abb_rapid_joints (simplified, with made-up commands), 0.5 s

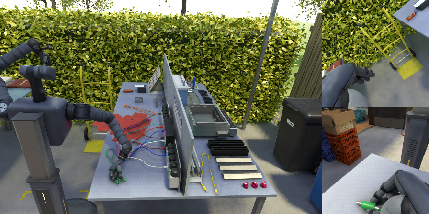R joints 56 18 138 112 -98 -59 138, -90 -441 15, -59 -20 -78, -30 96 -2, 3, tips 15 34 125, 16 59 127, 6 43 74, -10 40 66, -22 39 59. L joints 129 33 -82 85 91 -99 52, 531 144 588, 0 0 -100, -100 0 0, 96, tips 15 12 123, 21 -106 124, 4 -106 125, -13 -107 122, -28 -104 102. Torso joints 761. Base. Camera -1118 -630 1081, 89 -7 -45, -6 -100 4
T_ROB_R: MoveAbsJ [55.7,18.3,138.1,111.8,-97.6,-58.9,138.0], v10, fine, tool0;
T_ROB_R: g_MoveTo 2.8;
T_ROB_R: Set_thumb [15.4,33.6,125.3];
T_ROB_R: Set_index [15.9,59.4,126.7];
T_ROB_R: Set_middle [6.1,43.4,74.5];
T_ROB_R: Set_ring [-9.8,40.0,66.3];
T_ROB_R: Set_little [-21.5,39.1,59.1];
T_ROB_L: MoveAbsJ [128.7,33.0,-82.1,85.3,90.8,-98.9,52.4], v10, fine, tool0;
T_ROB_L: g_MoveTo 96.0;
T_ROB_L: Set_thumb [15.1,12.0,123.1];
T_ROB_L: Set_index [21.1,-105.7,124.2];
T_ROB_L: Set_middle [4.0,-106.2,125.3];
T_ROB_L: Set_ring [-12.5,-106.9,121.5];
T_ROB_L: Set_little [-28.1,-104.4,102.2];
Set_torso [761.0];
Set_base [0.0,0.0,0.0];

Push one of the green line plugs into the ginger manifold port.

T_ROB_R: MoveAbsJ [55.5,18.4,138.3,111.5,-97.4,-58.7,137.9], v10, fine, tool0;
T_ROB_R: g_MoveTo 0.0;
T_ROB_R: Set_thumb [18.7,68.2,107.3];
T_ROB_R: Set_index [22.0,27.3,108.3];
T_ROB_R: Set_middle [6.1,43.6,69.0];
T_ROB_R: Set_ring [-9.7,39.9,60.7];
T_ROB_R: Set_little [-20.5,39.6,55.3];
T_ROB_L: MoveAbsJ [128.8,33.0,-82.1,85.2,90.8,-98.9,52.4], v10, fine, tool0;
Set_base [-0.2,0.0,0.0];
